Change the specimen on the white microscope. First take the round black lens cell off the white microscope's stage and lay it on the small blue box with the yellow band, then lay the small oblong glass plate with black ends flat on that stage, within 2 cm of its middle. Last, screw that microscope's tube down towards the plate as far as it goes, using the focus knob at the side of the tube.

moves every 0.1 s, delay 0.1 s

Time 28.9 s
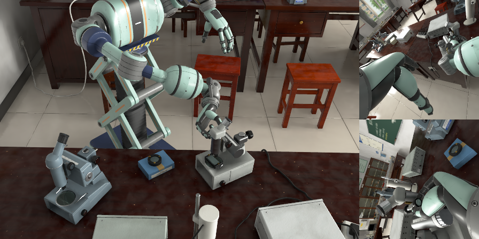C539 R534701480549501413421542456012t516527624i516564624m506543572r490540564e455663533 L535661565500600500431500572096t515512623i521394624m504394625r487393622e548609662

Rt501508498i501493498m500500497r500500497
Ri501493498
Rt500508498i500494499m500500497r500500497
Ri500495499m500500497r500500497
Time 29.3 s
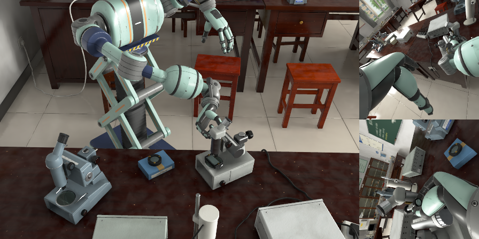C539 R534701480549501413421542456011t515527624i516563624m506544571r490540563e455663533 L535660565500600500431500572096t515512623i521394624m504394625r487393622e548609662

Rm500500497
Rm500500497r500500497
Rm500500497r500501497
hold
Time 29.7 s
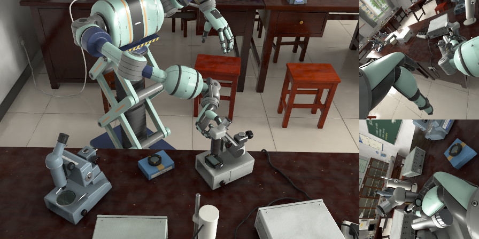C539 R534701480549501413421542456011t515527624i515563624m506544568r490540560e455663533 L535660565500600500431500572096t515512623i521394624m504394625r487393622e548609662

Rm500500497r500501498
hold
Rm500501498r500501498
hold
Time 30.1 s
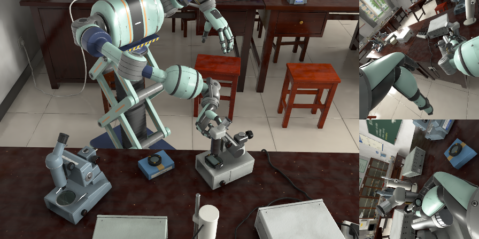C539 R534701480549501413421542456011t515527624i515563624m507544564r490542557e455663533 L535660565500600500431500572096t515512623i521394624m504394625r487393622e548609662

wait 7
Rt501504499i501496499m500500501r500500501
Rt500496500i500504500m500500502r500499502
Rt498495500i501505500m500500503r500499503
Rt493497500i507503500m500500503
Rt487502500i512498500r500500502
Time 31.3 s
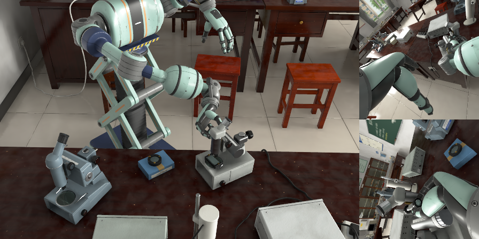C539 R534701480549501413421542456016t515524624i516566624m507545565r490542557e455663533 L535660565500600500431500572096t515512623i521394624m504394625r487393622e548609662

Rt485507500i514493500m500500502r500500502
Rt490508500i509492500
Rt498509500i502492499m500500502
Rt506510499i496491498r500500501
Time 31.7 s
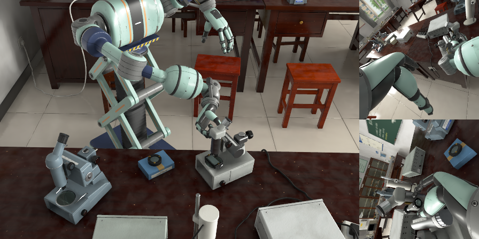C539 R534701480549501413421542456009t499528624i531561625m507545568r490542560e455663533 L535660565500600500431500572096t515512623i521394624m504394625r487393622e548609662

Rt508510499i493490497
Rt509506500i495493498
Ri495494498r500500501
Rt509505499m500500501
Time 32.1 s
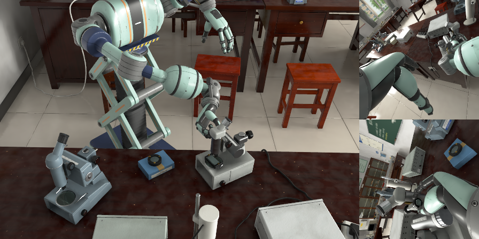C539 R534701480549501413421542456003t501533624i528557624m507545569r490542561e455663533 L535660565500600500431500572096t515512623i521394624m504394625r487393622e548609662

Rt510506498i494495497
Rt511506498i494495497
Rt512507498i494494497
Rt511508498i494493497
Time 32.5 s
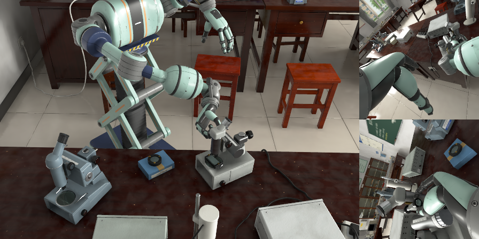C539 R534701480549501413421542456008t505530624i524560625m507545570r490542561e455663533 L535660565500600500431500572096t515512623i521394624m504394625r487393622e548609662

Rt510509497i495492497
Rt509510497
Rt504499500i498502500
Rt502496500i499505500
